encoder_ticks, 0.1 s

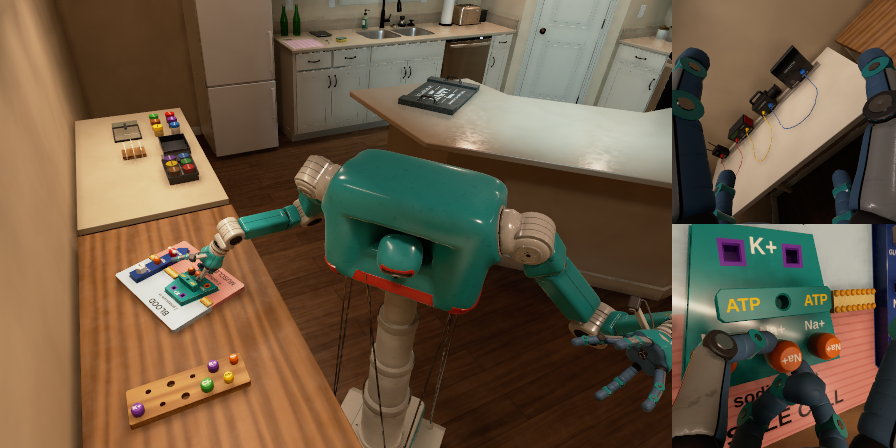R joints -36 22 34 123 16 -73 129, 155 -638 918, 26 -51 -82, -88 -48 2, 20, tips 0 -17 122, 94 0 110, 0 17 123, 17 0 79. L joints -14 37 61 123 -63 82 -129, 289 462 1253, 75 -65 -14, -66 -75 -3, 126, tips 0 73 123, 73 0 123, 0 -73 123, -73 0 123. Torso joints 585. Base. Camera 962 237 1904, -74 -35 -57, -45 89 3
1634,2295,2434,3445,2229,1215,3516,20,0,-17,122,94,0,110,0,17,123,17,0,79,1893,2471,2747,3449,1328,2986,586,126,0,73,123,73,0,123,0,-73,123,-73,0,123,585,0,0,2048

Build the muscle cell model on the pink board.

1635,2293,2433,3443,2228,1217,3516,5,0,-13,121,94,0,110,0,11,120,17,0,80,1893,2471,2747,3449,1327,2986,586,126,0,73,123,73,0,123,0,-73,123,-73,0,123,585,0,0,2048
